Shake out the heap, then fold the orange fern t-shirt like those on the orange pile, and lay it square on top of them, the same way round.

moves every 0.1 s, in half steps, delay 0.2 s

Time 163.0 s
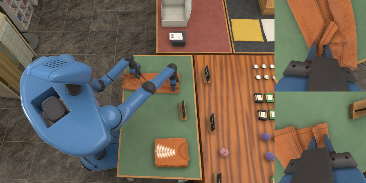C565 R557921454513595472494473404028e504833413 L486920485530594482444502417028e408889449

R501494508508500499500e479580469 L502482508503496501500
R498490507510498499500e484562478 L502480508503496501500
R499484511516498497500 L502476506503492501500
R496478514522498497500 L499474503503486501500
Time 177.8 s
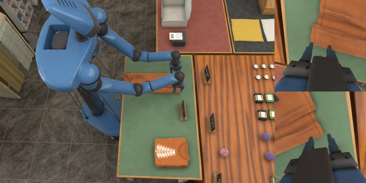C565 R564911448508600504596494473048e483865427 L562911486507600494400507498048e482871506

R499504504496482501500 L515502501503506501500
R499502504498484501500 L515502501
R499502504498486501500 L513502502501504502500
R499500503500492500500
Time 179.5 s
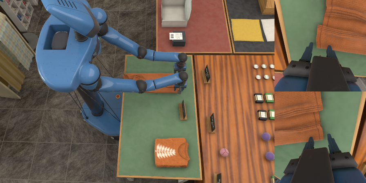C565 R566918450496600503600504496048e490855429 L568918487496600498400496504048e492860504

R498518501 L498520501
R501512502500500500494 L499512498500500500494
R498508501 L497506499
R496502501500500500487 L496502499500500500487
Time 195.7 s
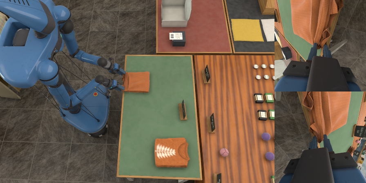C565 R451917454567574499574433497023e346894414 L452917492567574496426567503024e347894535

R475498506499500492505 L474498498499500492505
R479498507499502492500 L478498497499500492500
R483498506500500494500 L483498499500500494500
R490500503 L489500499
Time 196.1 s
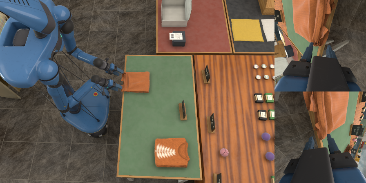C565 R445917455572569499569428497046e341893408 L446917491572569496431572502047e341892541

R498500501502500499500
L500500500
hold
R501502502499500498504 L502500499499500498504
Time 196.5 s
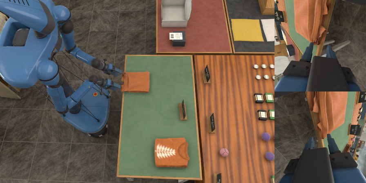C565 R442916456574567499567426496046e339893406 L444917491574567496433574502047e339891544

R504506505499498496500 L505506496499502496500
R506512506498496494508 L506514494501506496508
R511516507499494492500 L510516492500506494500
R513516508499492492504 L512514492499506492504
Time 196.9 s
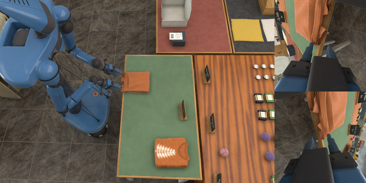C565 R443917457575566499566425497046e339893406 L444917491575566495434575502051e339891544

R515512506499492492500 L513512494501508489500
R515510506499494492503 L515510493501508489503
R518506505499494490500 L517506494499506492500
R521502501499494490500 L520502496499504492500
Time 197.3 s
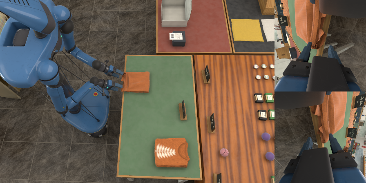C565 R446921458579561503561421501058e338892405 L447921489578561491439579506059e338891544

R525500500499498492500 L526500496499502492500
R527498499500500494500 L527498498499502492500
R520496498501500496500 L519494500
R508492499501500496491 L509492501499500496491
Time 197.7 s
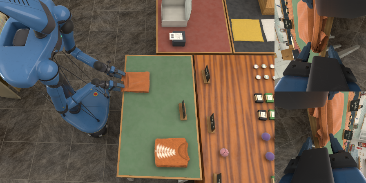C565 R450922459583556505556417504061e339893407 L452922488582556488444583508062e339891542

R502482499 L504484501
R500478500499500498483 L502478499499500498483
R506482500500500500500 L504482501
R512490498500500500494 L511490501500500500490
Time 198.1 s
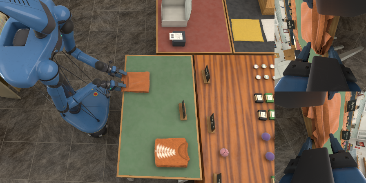C565 R453919459585553505553415503060e339893408 L454919488584553487447585508062e340892541

R514498498 L515498499
R515504499 L516504499
R511502501 L511504501
hold
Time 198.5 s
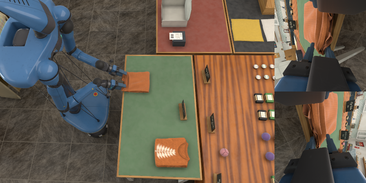C565 R455917458585553505553415503040e341893409 L456917488584553487448585507040e341892540

hold
hold
hold
R502502499500500506504 L502502499502500508500
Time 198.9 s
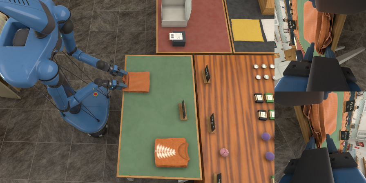C565 R457917459585553505553415503040e341894410 L458918488584553487448585507040e341893539

R504504499501500515500 L504502499502500514505
R506502500500498519500 L506502498502500518500
R507502502498498520503 L506502498502500520503
R505502503498500520500 L506502500504500520500
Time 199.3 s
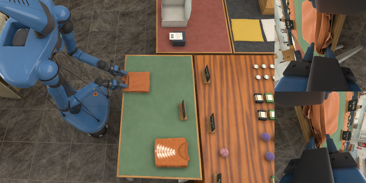C565 R457918458582557505557418503040e343894411 L458918488581557488443582508040e343893537

R504502501498500520500 L506502500504500520500
R504502501500500519500 L506502500504500518500
R504502501499500515493 L504502501502500514491
R502502499499500509500 L500504500501500508500
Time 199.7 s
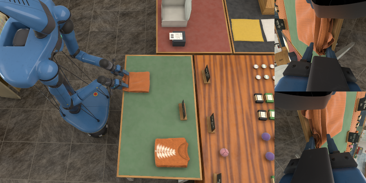C565 R458919459572569505569428505043e349895416 L459918488571569489431572510045e350894533

R497504499499500504492 L496504499499500504492
R494506500 L494506500
R494506500500502500490 L492506502500500500490
R494506500499500498490 L492506502502500499490
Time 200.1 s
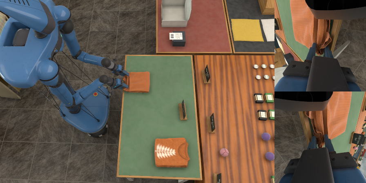C565 R458919458566575504574433505028e352895418 L460919488566574490426567511028e353895531

R494506500500500500492 L494504500500500500492
R493506498 L496506499
R494504500500500500497 L496506501500500500497
R494504500 L494504502
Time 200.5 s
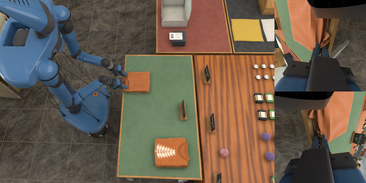C565 R457921458567575504574433505010e351895417 L458921488566575490426567511011e351895532

R496504499 L494504500
R497504499
R497502499500500500500 L498502501
R499500498500500500496
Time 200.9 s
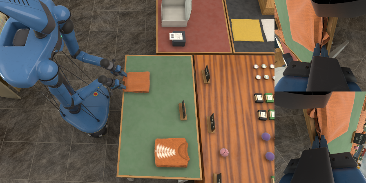C565 R456922458567574504574433505007e349895416 L457922488566574490426567511007e350894533

R500500500
hold
hold
hold
R497504499
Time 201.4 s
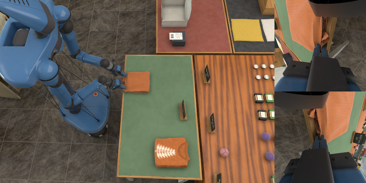C565 R456922458567574504574433505006e349895416 L457922488566574490426567511007e350894533

hold
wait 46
R502490499 L502488499
R504476499 L504476501
R508468499 L509468501
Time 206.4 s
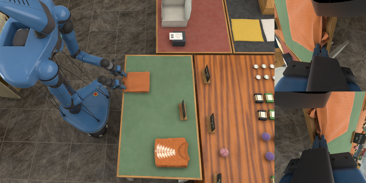C565 R456922458567574504574432505006e349895416 L457922488566574490426567511007e350894533

R510464499 L510464499
R512460498 L512458498
R515456499 L515456499
R517454501 L517454501
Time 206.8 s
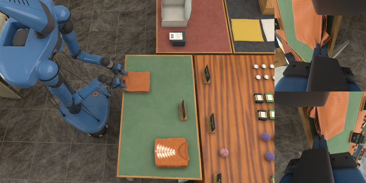C565 R457915458567574504574433505006e351895417 L458915488566575490426567511007e353895531

R519454500 L519454500
R523452499 L523452499
R527450498 L527450498
R528450497 L529450499
